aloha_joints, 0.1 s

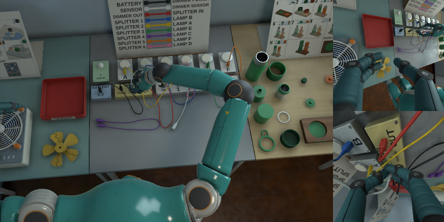R joints 123 58 -106 97 -75 31 71, 591 -38 78, 27 49 -83, -96 25 -16, 0, tips 0 -7 144, 12 1 143, -12 14 147. L joints 149 121 -105 112 -55 76 -72, 436 361 277, 32 -47 -82, -16 -88 45, 21, tips 0 19 146, 12 -18 146, -12 -19 147. Torso joints 392. Base. Camera -19 -120 1270, 37 -3 -93, -8 -100 0
[2.604, 2.112, -1.824, 1.960, -0.965, 1.333, -1.264, 0.17, 0.000, 0.019, 0.146, 0.012, -0.018, 0.146, -0.012, -0.019, 0.147, 2.151, 1.013, -1.853, 1.700, -1.315, 0.547, 1.235, 0.00, 0.000, -0.007, 0.144, 0.012, 0.001, 0.143, -0.012, 0.014, 0.147, 0.392, 0.000, 0.000, 0.000]

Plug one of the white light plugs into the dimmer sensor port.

[2.604, 2.113, -1.825, 1.961, -0.965, 1.333, -1.265, 0.16, 0.000, 0.019, 0.145, 0.012, -0.019, 0.146, -0.012, -0.019, 0.147, 2.145, 1.013, -1.854, 1.698, -1.318, 0.542, 1.235, 0.00, 0.000, 0.000, 0.140, 0.012, -0.001, 0.142, -0.012, 0.002, 0.143, 0.392, 0.000, 0.000, 0.000]
